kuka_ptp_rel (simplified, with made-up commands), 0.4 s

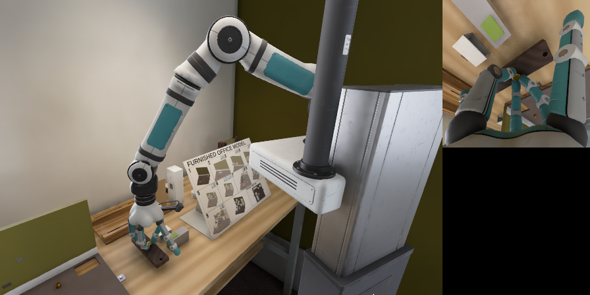R joints -71 56 95 3 28 -44, 232 527 861, -1 3 -100, -39 92 3, 10, tips 0 -13 146, 102 -33 138, 7 10 147, -8 10 146, -103 -34 138. Torso joints 816. Base. Camera -384 571 1387, 85 -40 -33, -42 -91 2

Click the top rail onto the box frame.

PTP_REL {A1 0.04, A2 -11.68, A3 4.34, A4 -0.48, A5 7.35, A6 0.52}
GRIP(0.0)
SET_thumb({thumb_x 0.0, thumb_y 5.4, thumb_z -5.2})
SET_middle({middle_x -2.8, middle_y -5.5, middle_z -5.5})
SET_ring({ring_x 3.7, ring_y -5.0, ring_z -4.6})
SET_little({little_x 2.8, little_y 0.9, little_z 1.7})
